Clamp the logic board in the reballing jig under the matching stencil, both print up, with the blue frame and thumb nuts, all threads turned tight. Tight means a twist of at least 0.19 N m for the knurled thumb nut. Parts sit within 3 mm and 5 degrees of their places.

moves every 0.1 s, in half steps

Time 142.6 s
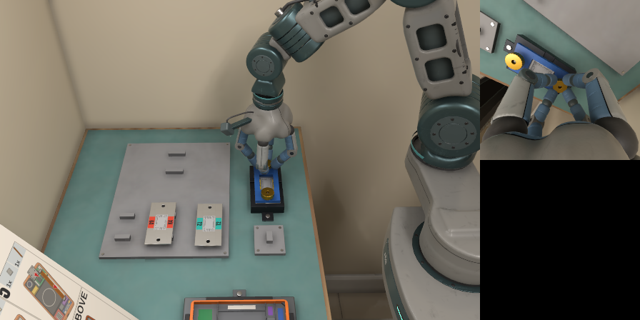C543 R516679444501600500520500598021t500480656i520500656m500520657r480500656e566565426

R497498499500606500500i492498497m499491496r510498495
R497498499500568500500i492498497m499491496r510498495
Ri492498496m499491496r510498495
R498498501500504500500i492498496m499491496r510498495
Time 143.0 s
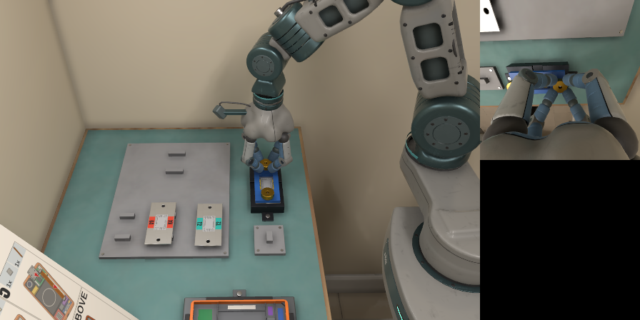C543 R516679444500600500573500569021t500480656i520500657m500520657r481500656e565565425

R498498501500500500500i492498496m498491496r510498495
Ri492498497m498491496r510498495
R498498501501514502500t500509496i487498494m498486493r515498492
R498498501500540500500t500509495i486498493m498485492r516498491e505502502
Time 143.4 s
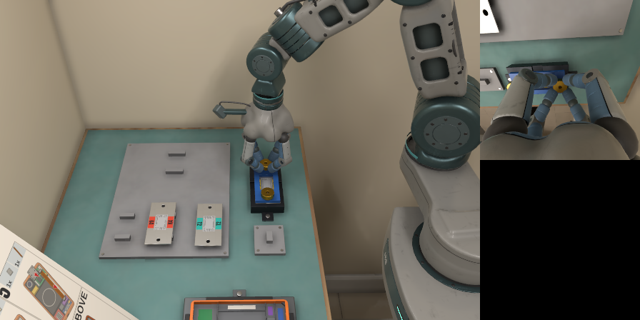C543 R516679444500600500575500566021t500480656i520500657m500520657r481500656e565565425

R498498501500560500500i486498493m498485492r516498491
R498498501500568500500i486498493m498485492r516498491
R497498499502556499500t500507497i489498495m498488495r513498493
Rt500508496i487498494m498487493r515498492
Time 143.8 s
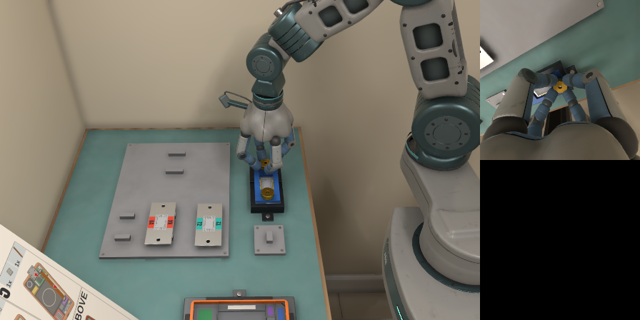C543 R516679444501600500596499529020t500481656i520500656m500520657r481500656e565565425

R498498501501508502500t500509496i486498494m498485493r516498492
Ri486498494m498485493r516498492
Ri486498493m498485493r516498491
R498498501500504500500i486498493m498485493r516498491
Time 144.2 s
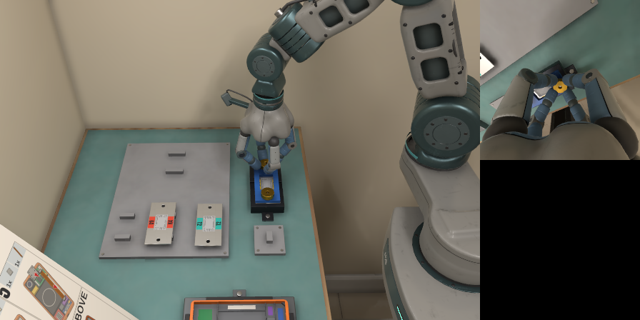C543 R516679444500600500597500525020t500481656i520500657m500520657r481500656e565565425

R498498501500522500500i487498493m498485493r516498491
R498498501500538500500i487498493m498485493r516498491
R498498501500530500500i487498493m498485493r516498491
Ri487498494m497485493r516498492
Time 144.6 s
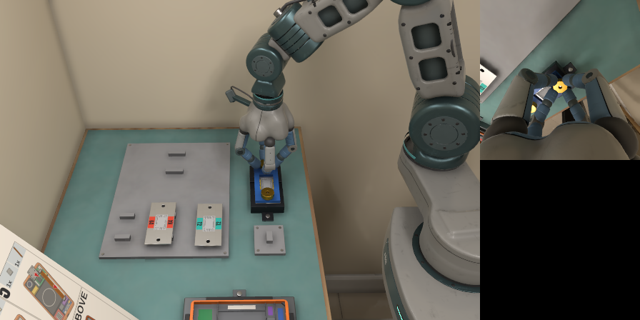C543 R516679444501600500600499507020t500481656i520500656m500520657r481500656e565564425

Ri487498494m497485493r516498492
Ri487498494m497486493r516498492
Ri487498493m497486493r516498491
R500498500500514500500i487498493m497485493r517498491
R500498500500534500500i487498494m497485493r517498491
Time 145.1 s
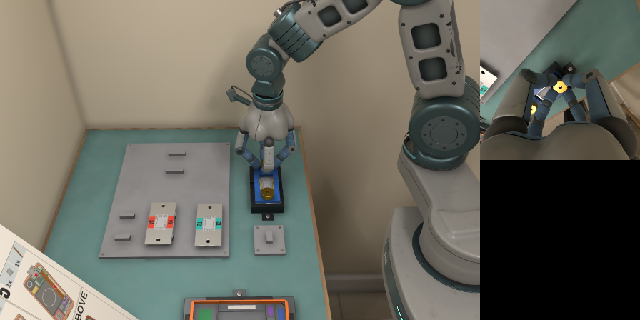C543 R516679444501600500600499503020t500481656i520500656m500520657r481500656e565564425

R498498501500538500500i487498494m497486493r517498491
R498498501500522500500i487498494m497486493r516498491
Ri487498494m497486493r516498491
R500498500501502502500i487498494m497485493r517498491
